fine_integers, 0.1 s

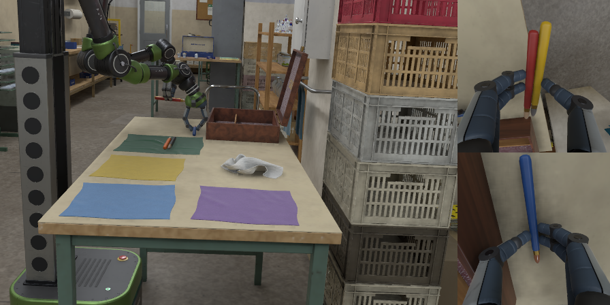R 455 162 868, -1 0 -100, -100 -5 1, 10, tips 0 -13 144, 12 14 146, -12 14 145. L 313 444 952, 0 0 -100, 26 97 0, 23, tips 0 20 145, 12 -20 146, -12 -20 147. Base. Camera 602 -1899 1286, 0 97 -25, 100 1 5
45471,16179,86784,22678,-21679,-80,987,0,-1285,14351,1152,1388,14562,-1151,1435,14534,31270,44401,95201,-4139,-31128,-27,2340,0,2045,14494,1151,-1999,14633,-1152,-2010,14650,0,0,0

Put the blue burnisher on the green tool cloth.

45341,16079,87306,22682,-21680,-80,0,0,-668,14130,1152,859,14407,-1151,885,14345,31267,44399,95216,-4139,-31129,-37,847,0,1245,14279,1152,-1307,14433,-1151,-1230,14455,3,-3,-2
